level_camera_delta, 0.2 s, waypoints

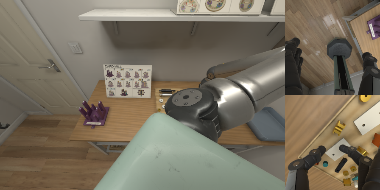R 387 609 435, -2 100 3, -73 -3 68, 28, tips 0 -24 145, 23 101 131, 0 22 147, -23 100 131. L -551 329 86, 0 100 0, 59 0 81, 126, tips 0 76 145, 23 -74 147, 0 -74 147, -23 -74 147. Base. Head -54 48. Camera 702, 0 75 67, 100 0 0

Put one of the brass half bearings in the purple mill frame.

R498498500499455500501t500500500i500502498m500500500r500504496 L500499500500500500500 B500500500
